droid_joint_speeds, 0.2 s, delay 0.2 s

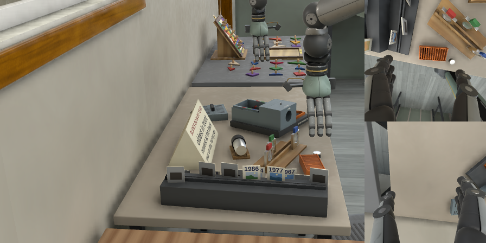R joints 112 76 -129 119 -72 -4 40, 396 -413 196, 0 1 -100, 0 100 1, 126, tips 0 -75 145, 23 74 147, 0 74 147, -23 74 147. L joints 103 72 -125 116 -68 -7 -145, 404 393 168, 0 1 -100, -12 -99 -1, 126, tips 0 76 145, 23 -74 147, 0 -74 147, -23 -74 147. Torso joints 843. Base. Camera 871 1782 702, -5 -94 -34, -100 8 -6

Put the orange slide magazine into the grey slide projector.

[0.00, 0.00, 0.00, 0.00, 0.00, 0.00, 0.01, 0.00, 0.000, 0.000, 0.000, 0.000, 0.000, 0.000, 0.000, 0.000, 0.000, 0.000, 0.000, 0.000, 0.00, 0.00, 0.00, 0.00, 0.00, 0.00, -0.01, 0.00, 0.000, 0.000, 0.000, 0.000, 0.000, 0.000, 0.000, 0.000, 0.000, 0.000, 0.000, 0.000, 0.000, -0.004, -0.040, 0.01]
